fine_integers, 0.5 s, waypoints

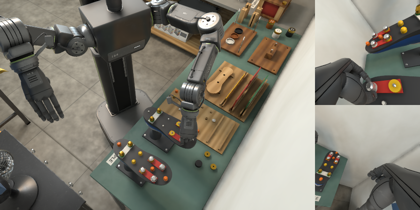R 433 -368 476, 0 0 -100, 100 0 0, 81, tips 13 -10 103, 18 89 104, 3 90 105, -11 90 102, -24 88 86. L 619 -16 198, -1 1 -100, -81 58 2, 11, tips 13 -23 104, 14 -56 106, 5 -37 54, -8 -35 48, -18 -35 43. Base. Camera 891 -315 1015, -47 30 -83, 52 85 2
43334,-36790,47615,-22198,-22196,9,8060,1253,-1035,10329,1775,8899,10427,330,8962,10528,-1055,8990,10218,-2366,8784,8576,61916,-1649,19806,14320,-27882,-289,1075,1258,-2288,10389,1391,-5556,10562,510,-3690,5364,-834,-3484,4830,-1819,-3461,4290,0,0,0

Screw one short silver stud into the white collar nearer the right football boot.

43348,-36855,47598,-22192,-22187,2,8060,1252,-1034,10329,1776,8898,10428,330,8961,10529,-1056,8989,10218,-2367,8784,8577,62036,-1584,19818,27915,-14374,-94,658,1242,-2628,10484,1267,-5204,10564,510,-3670,6288,-830,-3373,5594,-1807,-3296,4997,13,-13,0
